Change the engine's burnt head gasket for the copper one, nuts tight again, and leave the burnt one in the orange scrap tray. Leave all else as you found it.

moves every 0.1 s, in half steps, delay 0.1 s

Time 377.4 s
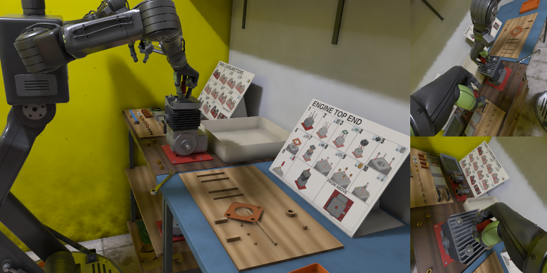C521 R484581570500600502548498587013t514531624i524558625m505560626r490541558l478540552e473512473 L443555589500600499403500525010t515471624i516435625m507456574r490459566l478461560e381529657

R499458497
R499460497i497490496m500486493r499501499l500501499
R499468497e494484500
R497478497e496488501
R497482497e497492501
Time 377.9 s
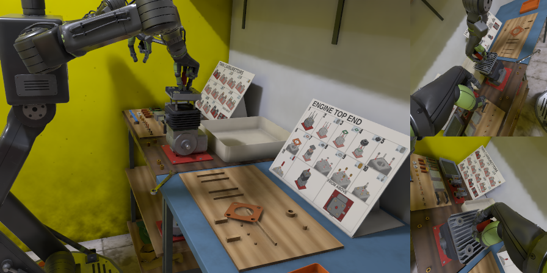C521 R484573570500600502548498587013t514531624i524558625m505560626r490542556l478542551e472508472 L443555589500600499403500525010t515471624i516435625m507456574r490459566l478461560e381530657

R499478497e498492499
R499474497e496492499
R497476497e496492499
R497486497
hold
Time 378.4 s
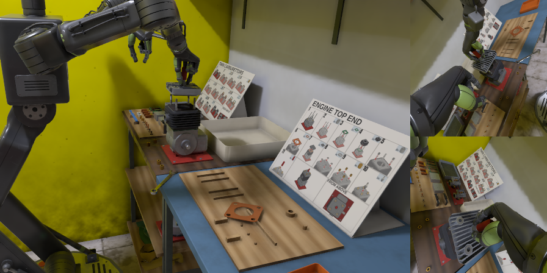C521 R484569570500600502549498587013t515531624i523558625m505560626r490542556l478542551e471506472 L443555589500600499403500525010t515471624i516435625m507456574r490459566l478461560e381529657

hold
hold
hold
hold
R498494495
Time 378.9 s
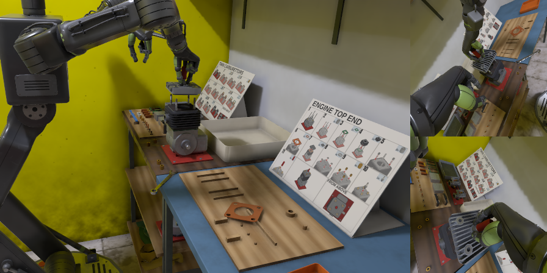C521 R484569570500600502549498587013t515531624i523558625m505560626r490542556l478542551e471507472 L443555589500600499403500525010t515471624i516435625m507456574r490459566l478461560e381529657

hold
Rt501521492r500501500
hold
hold
R506482483
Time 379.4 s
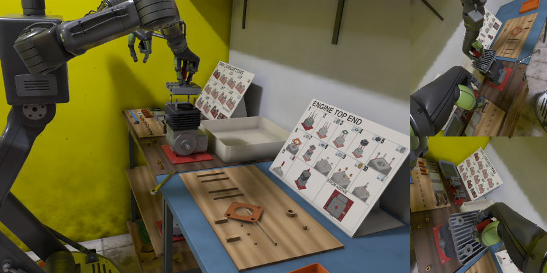C521 R484569570500600502549498587013t514531624i523558625m505560626r490543556l478542550e471507472 L443555589500600499403500525010t515471624i516435625m507456574r490459566l478461560e381529657

R515472465501498498500
R526478441
R534490425503498499500
R538494418e488518428
R538494418501498498500e484516432
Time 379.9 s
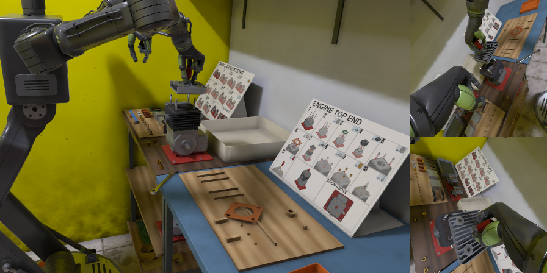C521 R491566557502600503547496588013t514531624i523558625m505560626r490543556l478542550e469509456 L443555589500600499403500525010t515471624i516435625m507456574r490459566l478461560e381530657

R538494420501496498500e483520436
R537496422e482524438
R537494422501498498500e482528444
R538494420501498498500t500521492e479526448
R538494420e477522451
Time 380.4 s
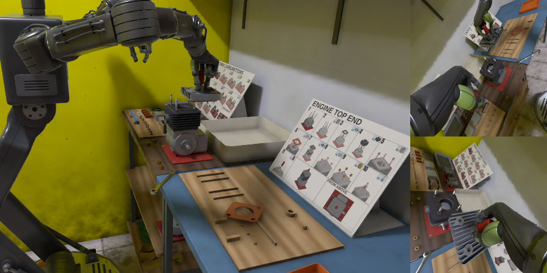C521 R503566535503600505545495589013t514531624i523558625m505560626r490543556l478542550e463516438 L443555589500600499403500525010t515471624i516435625m507456574r490459566l478461560e381530657

R537496422501496498500e479522458
R536504424e480524463
R536516426501498498500e482526468
R534528431501498498500e484526473
R528544440e490526481
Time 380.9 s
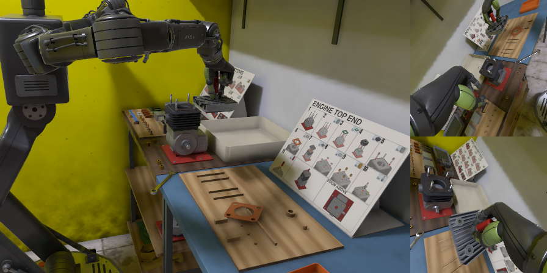C521 R514569514504600506543493590013t514531624i523558625m505560626r490543556l478542550e457523428 L443555589500600500403500525010t515471624i516435625m507456574r490459566l478461560e381529657

R521560454500498500500e494530487
R514570469e498530493
R506578483e503530499
R502580494501500498500e507528505
R498580499e511526510
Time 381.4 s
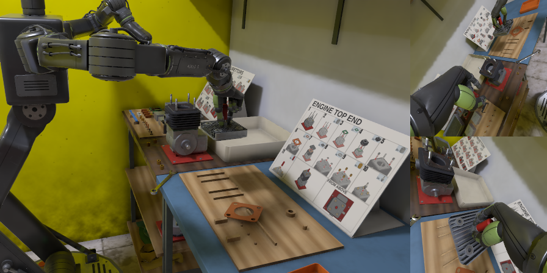C521 R519589504504600507542492590013t513531624i523558625m505560626r490543556l478542550e457532426 L443555588500600500403500525010t515471624i516435625m507456574r490459566l478461560e381529657

R497580501e514528514
R497580501e512530515
R497580501e515530518
R496578501e516534521
R496572501e514536520
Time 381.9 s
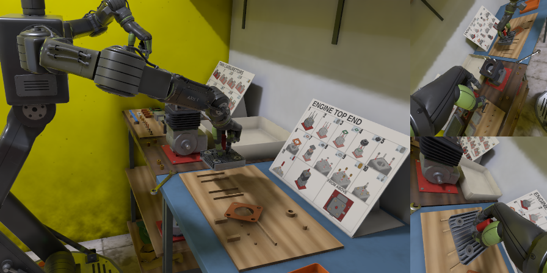C521 R520614504504600507542492590013t513531624i523558625m505560626r490543556l478542550e460540430 L443555589500600500403500525010t515471624i516435625m507456574r490459566l478461560e381530657

R497552501 Le498492499
R497532501
R497518501
R496514501
hold
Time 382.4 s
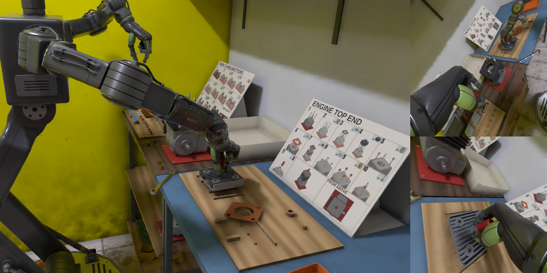C521 R520627504504600507543492590013t513531624i523558625m505560626r490543556l478542550e461546432 L443555589500600500403500525010t515471624i516435625m507456574r490459566l478461560e380529657

R496500499
hold
hold
R498504499t500510497i499495498m501493496
Rt500499500i500499500m500499500
Rt500498500i500502500m500502500
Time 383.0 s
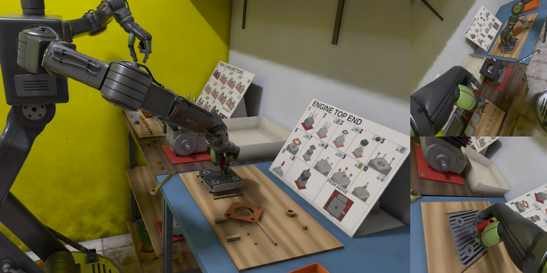C521 R520627505505600507543492590014t513531624i523559625m506561626r490543556l478542550e462546433 L443555589500600500403500525010t515471624i516435625m507456574r490459566l478461560e380529657

Rt500496500i500504500m499504500
Rt501490500i500512500m500512499r500499502l500499501
Rt501485501i500516500m500514499r500498504l501498505
Rt502484501i500511500m501509500r500499503l500499504
R494504498t502485501m501503500r500499506l501499506
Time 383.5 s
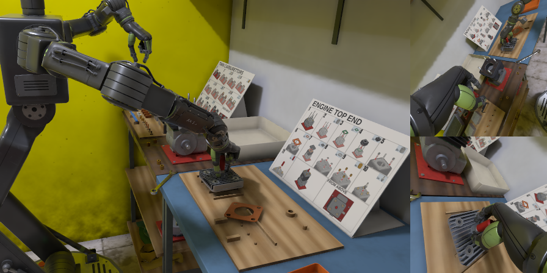C521 R520627505505600507542492590038t514521623i524574625m505575625r490541560l478540554e462546433 L443555589500600500403500525010t515471624i516435625m507456574r490459566l478461560e380529657

Rt502488501
Rr500499505l501499504
Rr500500502
Rr500500502
Rt501496501
Rt501497501
Rt501498501
R495502496t500499500
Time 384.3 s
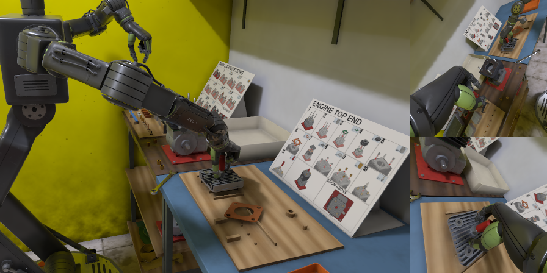C521 R520626505505600507543492590046t516514625i524574625m506575625r490540566l479539559e462546433 L443555589500600500403500525010t515471624i516435625m507456574r490459566l478461560e381529657

R498494499t500499500
R500476500t500501500
R500452500t500505500
R498434499t500506500
R497424501
R497428501e495466490
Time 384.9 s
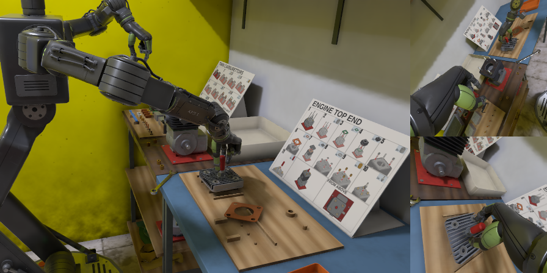C521 R521616505505600507542492590042t516518625i524574625m506575625r490540566l479539559e460540429 L443555589500600500403500525010t515471624i516435625m507456574r490459566l478461560e380529657

R497442501
R497462501
R498482499
hold
hold
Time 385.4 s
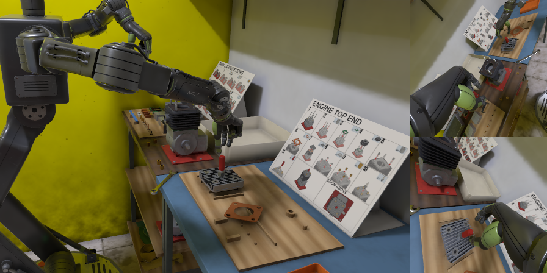C521 R520605505505600507542492590041t516519625i524574625m506575625r490540566l479539559e459536428 L443555589500600500403500525010t515471624i516435625m507456574r490459566l478461560e381529657

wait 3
R497496503
hold
hold
R497498501
hold
hold
Rt499497500i499505501m500495498
Rt499488501i497515502m499483487
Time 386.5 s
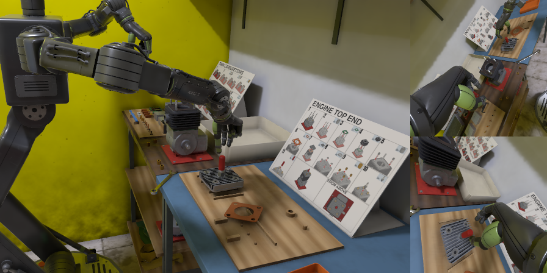C521 R520605505504600507542492590041t516519625i523575625m506575625r490540566l479539559e459536428 L443555589500600500403500525010t515471624i516435625m507456574r490459566l478461560e381529657

Rt499477500i495524500m499471467
Rt500474498i494525497m500476458
Rt500480497i494516496m501488465
Rm501498485
Rm501499494
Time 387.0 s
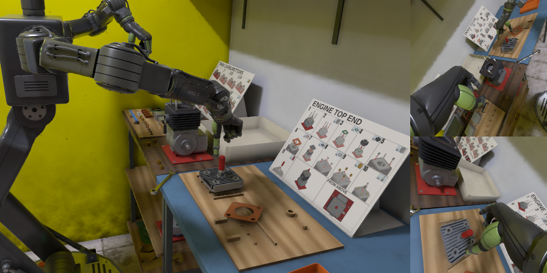C521 R520605505504600507542492590070t515490623i516605624m506544579r490540566l479539559e459536428 L443555589500600500403500525010t515471624i516435625m507456574r490459566l478461560e381529657

Ri500501500m500500497
hold
hold
hold
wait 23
R497470501t501503501i500496502
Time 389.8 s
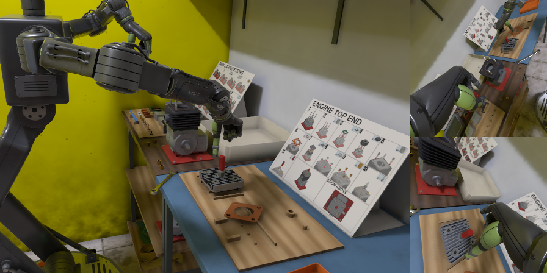C521 R520605505504600507542492590073t515487623i515606623m506544575r490540566l479539559e459536428 L443555589500600500403500525010t515471624i516435625m507456574r490459566l478461560e381529657

R496438501t501512502i500482499
R496412501i500483500
R492400504t500512500e490462492
R485400522500504500500t499509495i500490486
R480412544501508498500t499510490i501489484
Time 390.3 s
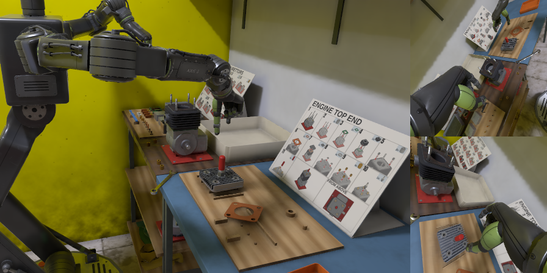C521 R519583507505600507543491590046t515503624i515585621m506544575r490540566l479539559e457528426 L443555588500600500403500525010t515471624i516435625m507456574r490459566l478461560e381529657

R470442570501512496500t500512483i501491486
R463468591501516496500t501511486i501491495
R459488600503518497500t501511491i501492499
R459496600504520495500t501510497i501495500e534468559
R459500600504520495500t500503499i500496499m500500499e536468571
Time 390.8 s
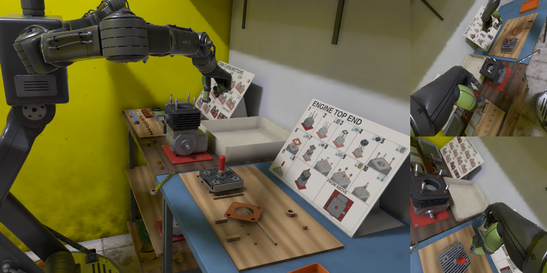C521 R509575530509599507556489582021t516521607i517570608m506544575r490540566l479539559e463519437 L443555589500600500403500525010t515471624i516435625m507456574r490459566l478461560e381529657

R459498600504518495500t501509497i502489495m500500497r500500498l500500498e537476580
R459500600504518495500t501500500i500499500m500499500r500499500l500500501e536486588
R461500601504520495500t501501500m500500501r500500501l500500501e534492593
R460500598504520495500r500500501e529496606
R460498598504520495500e522496608
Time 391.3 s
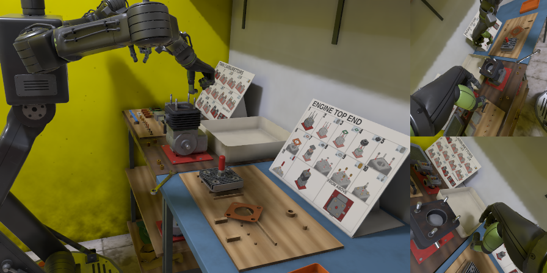C521 R499575558515599508569484571016t517525606i517568607m506543574r490540566l478539560e472515461 L443555589500600500403500525010t515471624i516435625m507456574r490459566l478461560e380529657

R462500593504518495500i500501500e515500605
R469504580501516496500e507502598
R480518550501510498500
R491530520
R497522501
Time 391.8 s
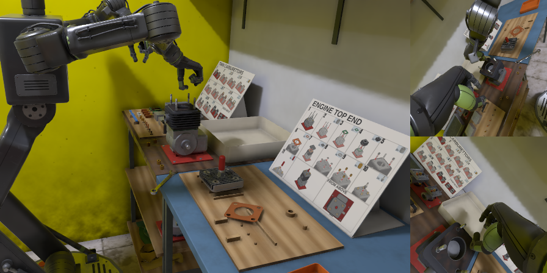C521 R492580576518598507576482562017t517525606i517569608m506544574r490540566l478539560e474517482 L443555589500600499403500525010t515471624i516435625m507456574r490459566l478461560e381529657

R498506495503500499500
hold
hold
hold
hold
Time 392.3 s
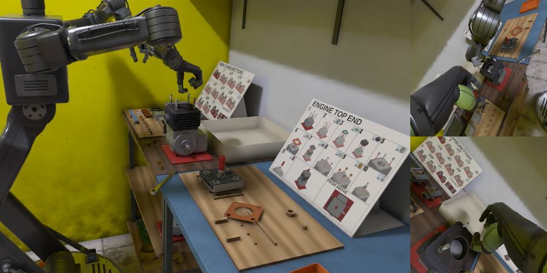C521 R492581576519598508576481562017t517525606i517569608m506544574r490540566l478539560e474518482 L443555589500600499403500525010t515471624i516435625m507456574r490459566l478461560e380529657

R501498496
hold
hold
hold
hold
R497518497
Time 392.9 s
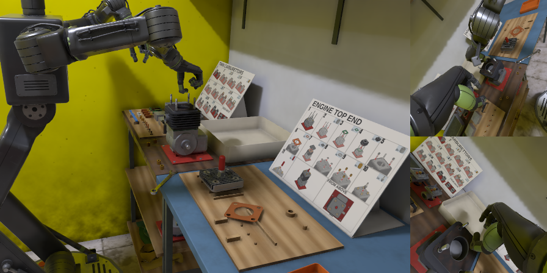C521 R492581576519598508576481562017t517525606i517569608m506544574r490540566l478539560e474518482 L443555589500600499403500525010t515471624i516435625m507456574r490459566l478461560e380529657

R499538497
R499548497498498499500
R499546497e504520508
R499538497500500500500
R499528497
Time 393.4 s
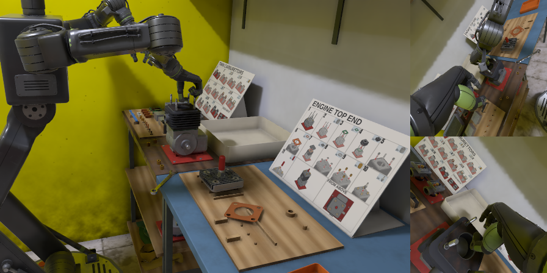C521 R492591576519598507575481563017t517525606i517569608m506544574r490540566l478539560e476524484 L443555589500600499403500525010t515471624i516435625m507456574r490459566l478461560e380529657

R499522497
R499518497
R498512495
R499502496
hold
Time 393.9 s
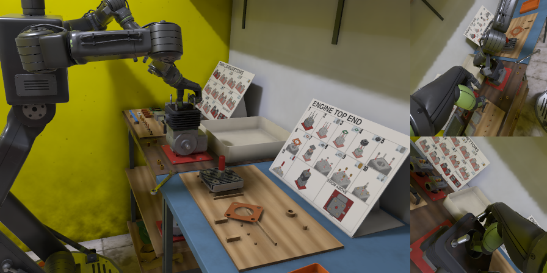C521 R492596576519598507576481563017t517525606i517569608m506544574r490540566l479539560e476527485 L443555589500600499403500525010t515471624i516435625m507456574r490459566l478461560e380529657

hold
Rt500504500i500495500
hold
Ri500495500
Rt500503500i501495500
Ri501495500
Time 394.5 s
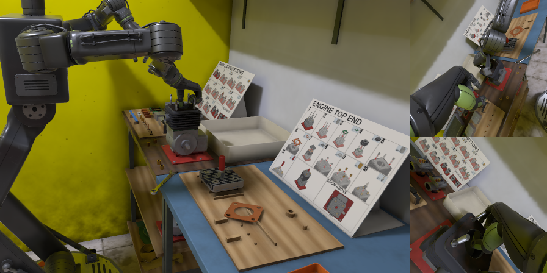C521 R492597576519598506576481563010t517529606i518564608m506544574r490540566l479539560e476527485 L443555589500600499403500525010t515471624i516435625m507456574r490459566l478461560e381529657

Rt500502501i500499500
Rt500500499i500498499
Rt500502499i501496498m500500497r500500498l500500498
Ri501496498r500500497
Rt500503499i501495498m500500497r500500497l500500497
Rt500504499i501494498m500500497r500500497
Rt500504498i501493497m500500497r500500497l500500498
Rm500500497r500500497l500500498
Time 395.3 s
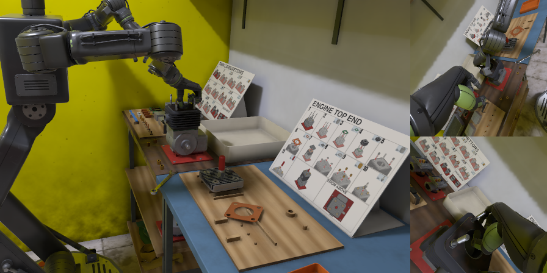C521 R492596576519598507576481563009t518530606i518563608m506544570r490540562l479540557e476527485 L443555589500600499403500525010t515471624i516435625m507456574r490459566l478461560e381529657

hold
Rm500500497r500500497l500501498
R499496497
Rm500500497r500501497l500501498
R499494497
R499492497i501494497m500501498l500500498
R499490497t500503499i501495498r499501499l500500498
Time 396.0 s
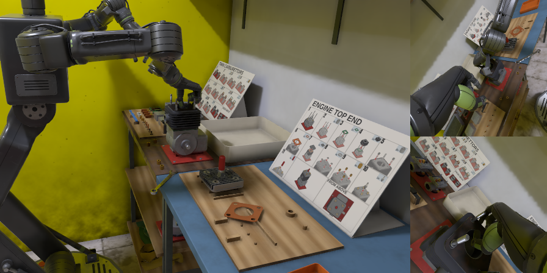C521 R492596576519598506576482563009t518530606i518563608m506544564r490541558l479541553e476527485 L443555589500600499403500525010t515471624i516435625m507456574r490459566l478461560e381529657

R499488497t500504498i501494498
R499486496i501494497r500501499
R499488496499500502500t499505497i501494497r500501499l500500499
R499490497499500504500t499504498
R498492499495500507500t499501499i501497499
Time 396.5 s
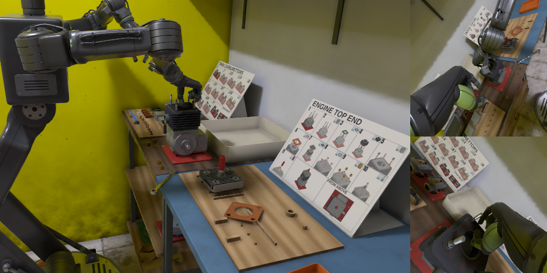C521 R493594576518598506576483563008t518531606i518561608m506545563r490542556l479542551e476526485 L443555589500600500403500525010t515471624i516435625m507456574r490459566l478461560e380529657

R498490499492500510500t499502499m500500501r500501500
R499488497492500510500i501496498
R499484497492500510500i500497498
R499480497495498509500t499501498i500498499r500500501l500500501e495478507
R499480497496498505500m500500501e496482505
